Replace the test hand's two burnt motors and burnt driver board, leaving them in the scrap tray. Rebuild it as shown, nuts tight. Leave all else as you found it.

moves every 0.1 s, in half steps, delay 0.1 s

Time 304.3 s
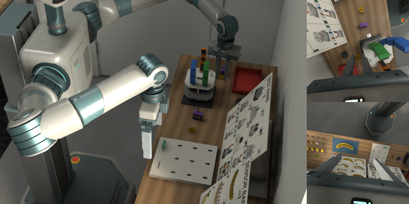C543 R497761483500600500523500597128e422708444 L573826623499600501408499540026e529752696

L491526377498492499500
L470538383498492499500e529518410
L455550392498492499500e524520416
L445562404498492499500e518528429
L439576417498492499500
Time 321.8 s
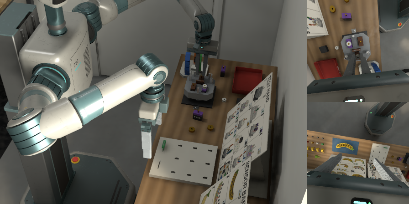C543 R497760483500600500523500597128e422708445 L550832645500600500405500531018e514756721

L438500385500540500500
L433518381500544500500
L430540388500542500500
L428558400499540502500
L429580416499534502500
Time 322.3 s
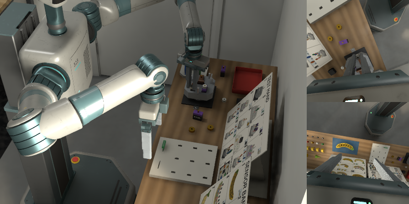C543 R497761483500600500523500597128e422708445 L537837621500600501418500557018e526758704

L434596436497530500500e531556429
L448604459498522499500
L465600476498514499500
L481580489
L490554497
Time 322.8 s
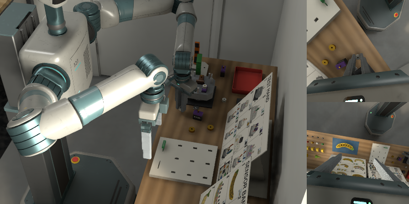C543 R497761483500600500523500597128e422708445 L528857611500600501428500569018e530770694

L494528500
L497512500
hold
hold
hold
L499500502500500500510
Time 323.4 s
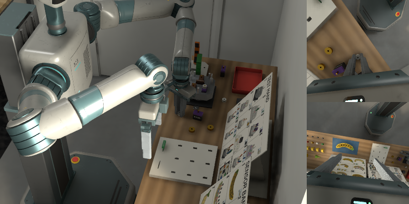C543 R497761483500600500523500597128e422708445 L527861611500600500428500569018e530772693

L499500502500500500506
hold
hold
L500486503
L500462503500502500500
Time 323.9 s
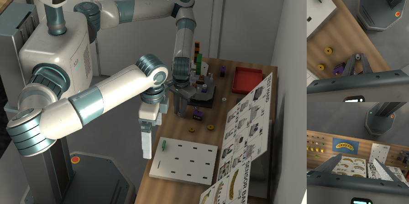C543 R497761483500600500523500597128e422708445 L527861611500600500428500569024e530772693

L507432511500510500500e498454514
L515408523500522500500e492438528
L530398541500538500500e484432547
L545402559500556500500e472436560
L556416576500572500500e463446571
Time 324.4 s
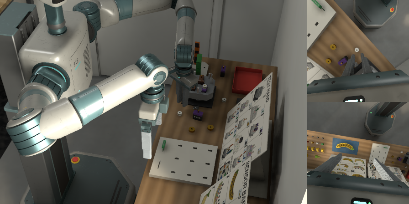C543 R497761483500600500523500597128e422708445 L532844617501600500443500582024e528760700

L567430588502584501500
L572448595502592501500
L575470597502594501500
L567492588500586500500
L554514572501570498500
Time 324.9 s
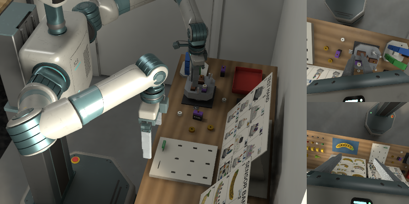C543 R497761483500600500523500597128e422708445 L547834636500600500502500600024e519755715

L537530549501548498500
L519540527501528498500
L508536512e501512498
hold
L499508502
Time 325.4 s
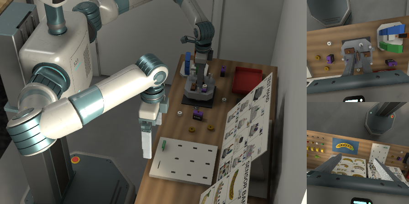C543 R497761483500600500523500597128e422708445 L552841642500600500524500597024e517758718

hold
hold
hold
L500498500500500500476
hold
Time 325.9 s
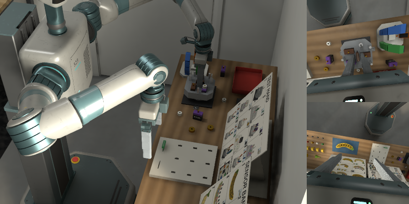C543 R497761483500600500523500597128e422708445 L552841642500600500524500597009e516758718

hold
L497498500
L497496500
L497476500
L499450502
L504416501500504500500
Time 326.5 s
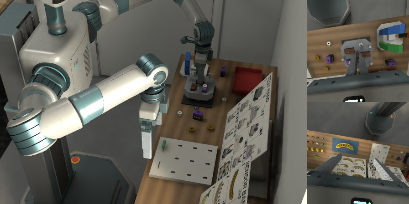C543 R497761483500600500523500597128e422708445 L552838642500600500524500597009e516757719

L513396503500506500500
L529396506500514500500
L546412510500520500500e506462487
L566440514502528501500e512472479
L584466519500534500500e519484471
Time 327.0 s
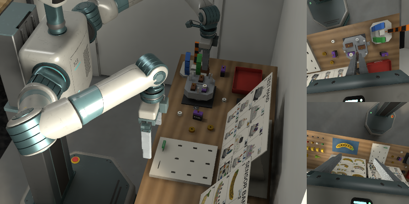C543 R497760483500600500523500597128e422708445 L559819644500600500534500594009e516749718

L598496523501540498500
L607520525501544498500
L610542525501546498500
L610556525500546497500
L610568525500546497500
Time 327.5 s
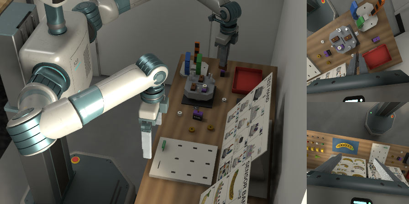C543 R497761483500600500523500597128e422708445 L581823648498600500562501579009e522752710

L607576525501544496500e535538440
L603580524501542496500
L597580522501540496500
L580572518501534496500
L558560512501526496500
